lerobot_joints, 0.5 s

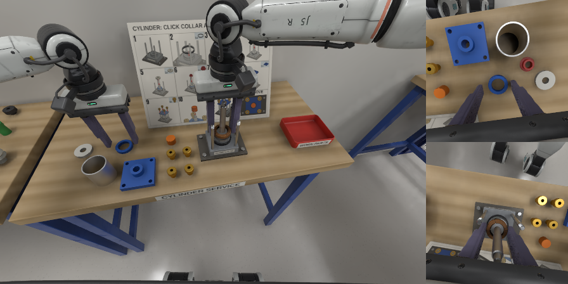R joints 108 12 -106 81 -71 81 -126, 486 -23 71, 0 0 -100, -19 98 0, 49. L joints 96 53 -96 100 -87 88 -122, 473 271 34, 0 0 -100, -19 98 0, 65. Torso joints 279. Base. Head 0 50. Camera 147 0 423, 64 1 -77, 1 -100 0
{"right_j1.pos": 107.5, "right_j2.pos": 11.6, "right_j3.pos": -106.1, "right_j4.pos": 80.8, "right_j5.pos": -70.7, "right_j6.pos": 81.1, "right_j7.pos": -125.8, "right_grip.pos": 38, "left_j1.pos": 96.0, "left_j2.pos": 52.5, "left_j3.pos": -96.3, "left_j4.pos": 99.5, "left_j5.pos": -86.7, "left_j6.pos": 88.1, "left_j7.pos": -122.3, "left_grip.pos": 51, "t1.pos": 278.6, "forward.pos": 0.0, "left.pos": 0.0, "turn_left.pos": 0.0, "pan.pos": 0.5, "tilt.pos": 50.3}

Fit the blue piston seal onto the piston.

{"right_j1.pos": 114.6, "right_j2.pos": 10.8, "right_j3.pos": -102.1, "right_j4.pos": 76.1, "right_j5.pos": -64.7, "right_j6.pos": 89.4, "right_j7.pos": -128.5, "right_grip.pos": 37, "left_j1.pos": 93.8, "left_j2.pos": 52.8, "left_j3.pos": -97.3, "left_j4.pos": 99.4, "left_j5.pos": -88.4, "left_j6.pos": 85.7, "left_j7.pos": -122.6, "left_grip.pos": 37, "t1.pos": 280.3, "forward.pos": -0.1, "left.pos": 0.0, "turn_left.pos": 0.0, "pan.pos": 0.5, "tilt.pos": 50.3}
